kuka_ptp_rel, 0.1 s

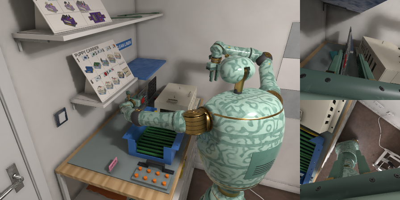R joints 135 37 -100 97 -100 122 -160, 439 -171 1227, 0 1 -100, -3 -100 -1, 29. L joints 81 40 -91 47 5 45 54, 739 267 1055, 72 -70 -4, -70 -72 0, 35. Torso joints 336. Base. Camera -582 732 1728, 82 -35 -45, -40 -92 -1

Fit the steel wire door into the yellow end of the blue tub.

L: PTP_REL {A1 0.08, A2 -0.48, A3 -0.03, A4 -0.50, A5 -0.06, A6 0.00, A7 0.12}
